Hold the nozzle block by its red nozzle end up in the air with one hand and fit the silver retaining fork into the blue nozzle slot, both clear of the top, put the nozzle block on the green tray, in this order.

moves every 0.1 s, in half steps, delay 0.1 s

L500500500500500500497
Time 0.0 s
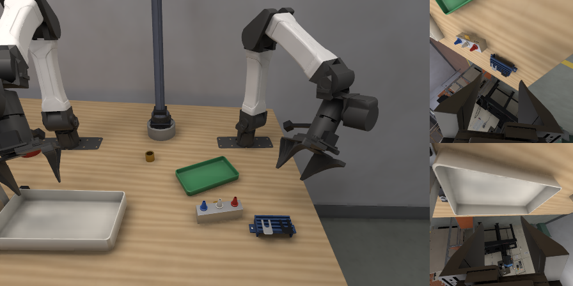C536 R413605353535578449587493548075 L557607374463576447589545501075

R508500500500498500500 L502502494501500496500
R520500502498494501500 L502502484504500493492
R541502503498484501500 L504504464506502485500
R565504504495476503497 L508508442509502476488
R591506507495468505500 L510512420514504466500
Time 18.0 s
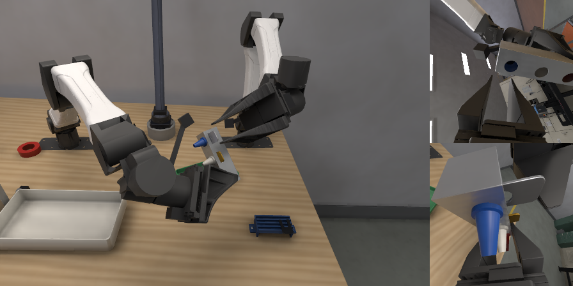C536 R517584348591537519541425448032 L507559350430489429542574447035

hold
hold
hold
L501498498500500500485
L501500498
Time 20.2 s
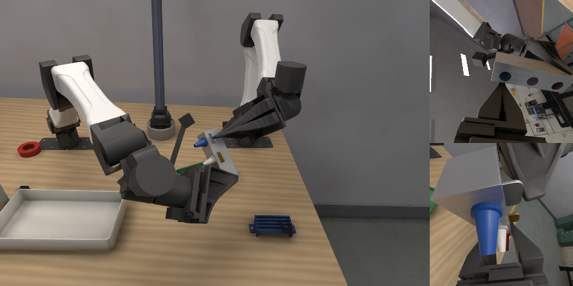C536 R516584347591537517540426447032 L505563352428491431541575448000

R502432507496496484500 L490514507508508500500
R500444508498496487500 L499498496504502499500
R499450510497494489500 L510486488501498498500
R499454512495494488500 L519474485499494496510
R500458515491492489500 L531474486504492493507
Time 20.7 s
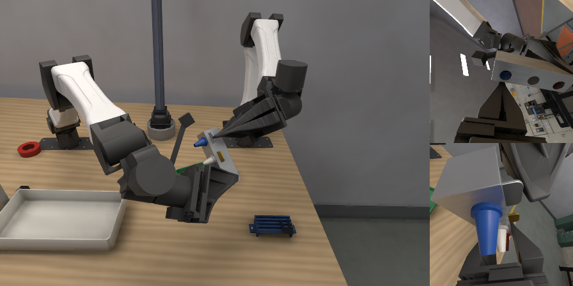C536 R517584348591537519541426447032 L506562351430491430542575448000

R500464521486488490500 L541480487510490486511
R501468532474482490500 L549490495516488480500
R504474538462476489500 L556494501519486476512
R503484547453470491500 L563498505522482473500
R504488551446466491500 L567500507523480469509
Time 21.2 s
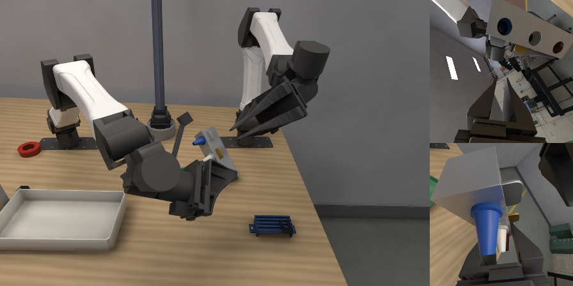C536 R517585352589540520545418464032 L516559348436507423556573461018

R506490552445464490500 L574502509529478465500
R506492552445464490500 L581502508531478463509
R506496552446462491500 L587504510534476462500
R506498552446460491500 L587506510534476462507
R506492552447460489500 L580504510531478465500
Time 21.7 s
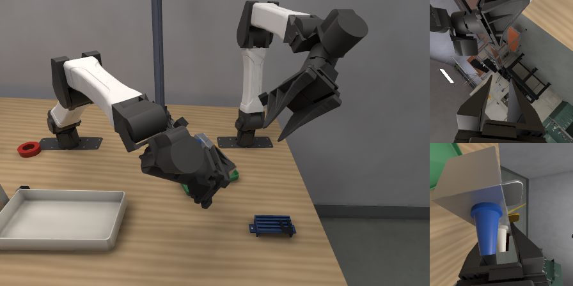C536 R517592363583551524548414517032 L534560350458542419580559489036

R506488552448460487500 L566504508525482470500
R506488552449458488500 L550504508519486478500
R506486552449456490500 L534502505515490485500
R507484550449454488500 L518500503
R507484548449454488500 L508498500503498497503
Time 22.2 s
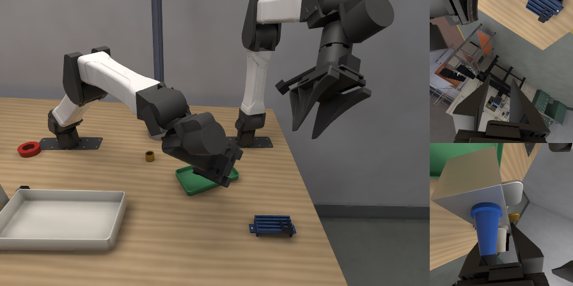C536 R518600374575561527532432567032 L549561352481564425591540511043

R508484546452454486500
R506486545451452488500
R506488543453452489500
R508492544453452489500
R508492544456452487500
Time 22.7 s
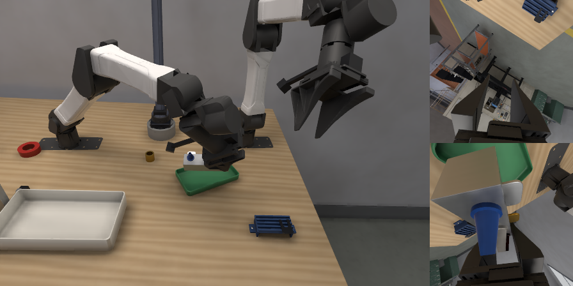C536 R518605384565570528496467594032 L549561352483565426591539512046

R508494544456452487500
R511496543462456487500
R513500541468464489500
R514502537477476487500
R515504535484484489500
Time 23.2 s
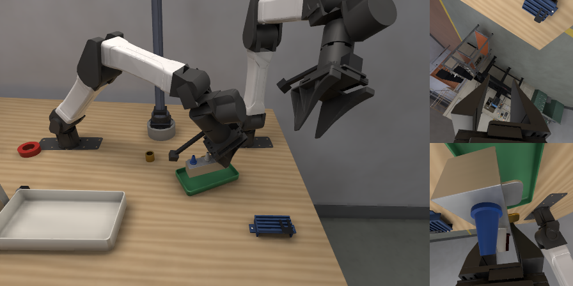C536 R518612394556578527460497591032 L549561352483565426591539512046

R513498527
R514488516
R512478508
R512472501497500489500
hold
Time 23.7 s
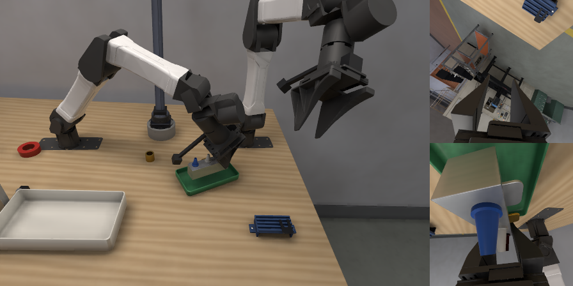C536 R519618401555579527453502588032 L549561352483565426591539512046

R513466498
R513466498
R515470500
R516478502
R515488504495500488500
R517494507
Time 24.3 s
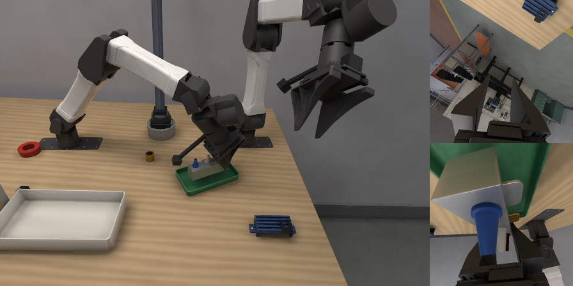C536 R519620401555579527454502589032 L549561352483565426591539512046

R515496504497500489500
R515492500
R511492499498500491500
R506494500499500496500
R504496501499500498500
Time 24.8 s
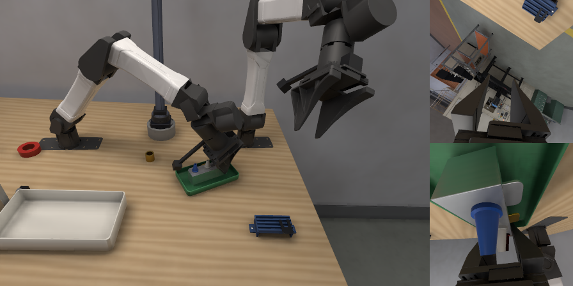C536 R519626402556579526454503589032 L549561352483565426591539512046

R503500503500498500500
R502498499
hold
hold
R502500499499500498518
hold
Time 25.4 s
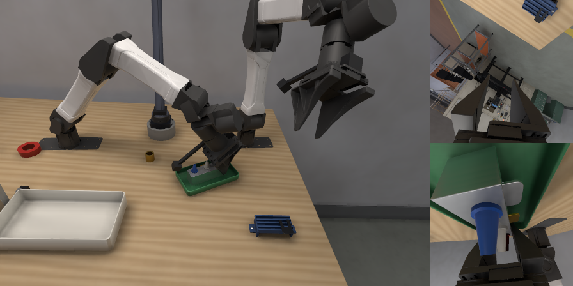C536 R518626403555579527453502588036 L549561352483565426591539512046

hold
R500496500500500500500
R500494500
R502486501
R501474502
R500456500
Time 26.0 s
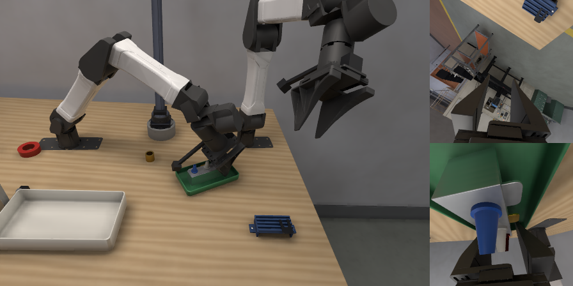C536 R518626403555579527453502588050 L549561352483565426591539512046

R498436501
R489420503
R477410506500500500500
R461408514
R454412516
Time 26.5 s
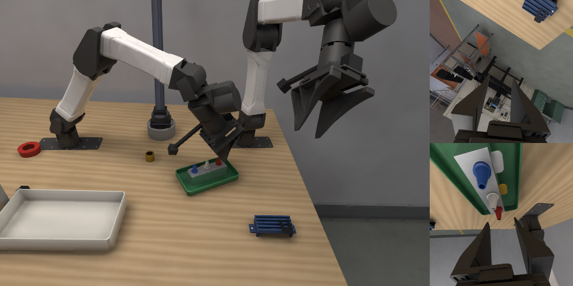C536 R515610403554579527453502589050 L549561352483565426591539512046

R456428515
R468450510
R481476507
R492490506
hold
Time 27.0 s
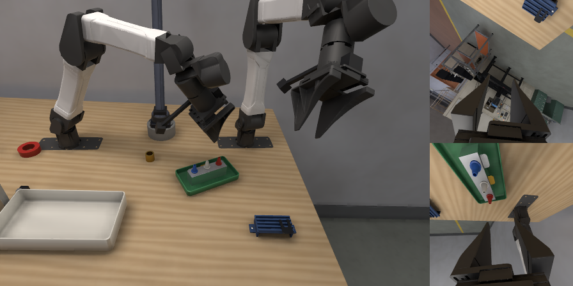C536 R508598405554579527453502588050 L549561352483565426591539512046

hold
hold
hold
hold
hold
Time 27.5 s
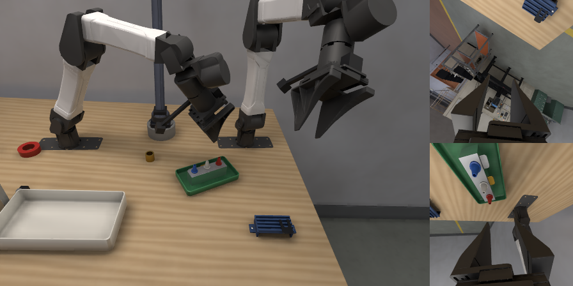C536 R507598405554579527453502588050 L549561352483565426591539512046

hold
hold
hold
hold
hold
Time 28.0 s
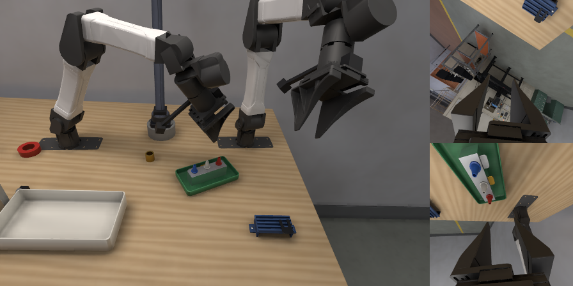C536 R507598405554579527453502588050 L549561352483565426591539512046

done
